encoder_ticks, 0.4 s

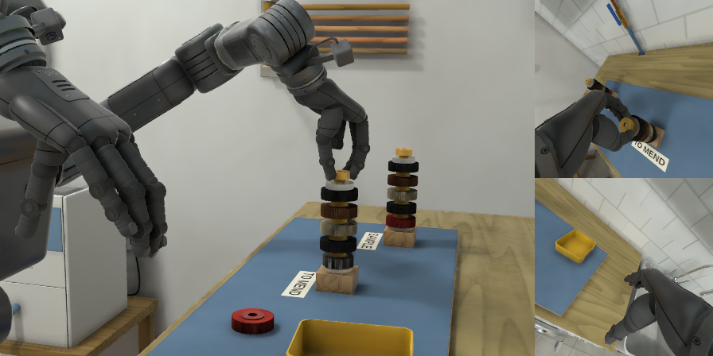R joints 7 120 25 104 109 -67 26, 470 -381 1082, 0 0 -100, 100 0 0, 96, tips 15 -12 123, 21 106 124, 4 106 125, -13 107 122, -28 104 102. L joints 134 14 -104 71 86 -105 102, 595 119 1060, 0 0 -100, -59 -80 0, 20, tips 15 -29 124, 24 -62 125, 7 -65 125, -10 -42 57, -22 -41 51. Torso joints 173. Camera 766 -897 1233, -26 95 -18, 96 27 1
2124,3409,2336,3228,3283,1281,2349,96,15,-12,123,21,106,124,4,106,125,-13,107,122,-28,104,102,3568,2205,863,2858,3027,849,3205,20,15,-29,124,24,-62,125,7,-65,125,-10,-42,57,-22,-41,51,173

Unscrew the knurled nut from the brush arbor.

2127,3410,2337,3230,3284,1280,2351,96,15,-12,123,21,106,124,4,106,125,-13,107,122,-28,104,102,3574,2086,761,2661,3145,747,3375,5,19,-49,117,22,-52,122,6,-54,120,-10,-43,55,-21,-41,51,172
